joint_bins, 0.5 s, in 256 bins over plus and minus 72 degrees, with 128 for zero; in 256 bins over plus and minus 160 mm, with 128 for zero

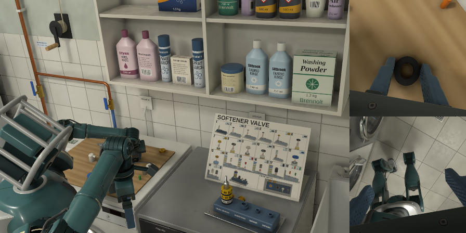R joints 152 43 -110 112 -41 98 -116, 311 -165 345, 0 0 -100, 0 -100 0, 110. L joints 66 87 -80 94 -122 82 104, 374 625 24, -1 50 -87, 100 1 0, 39. Torso joints 365. Base. Camera 322 -1096 1092, 14 88 -45, 98 -20 -9

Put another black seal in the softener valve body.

128 128 128 128 128 128 128 255 135 122 137 139 127 144 121 82 128 128 128 128
